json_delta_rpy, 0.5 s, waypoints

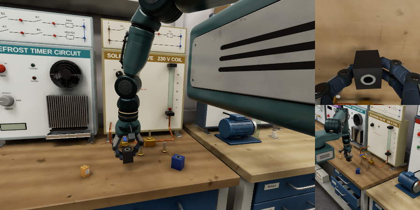R 477 219 60, 14 0 -99, -5 100 0, 26, tips 0 -20 122, 10 21 123, -10 21 123. Camera -13 267 313, 94 -28 -18, -28 -96 3

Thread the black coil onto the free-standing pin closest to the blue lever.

{"arm": {"position": {"x": 75.3, "y": -49.1, "z": 48.0}, "rotation": {"roll": 0.2, "pitch": 0.2, "yaw": 6.3}, "grip": 0.11, "thumb": {"thumb_x": 0.0, "thumb_y": 23.7, "thumb_z": -11.1}, "index": {"index_x": 0.0, "index_y": -20.0, "index_z": -7.0}, "middle": {"middle_x": 0.0, "middle_y": -20.0, "middle_z": -7.0}}}
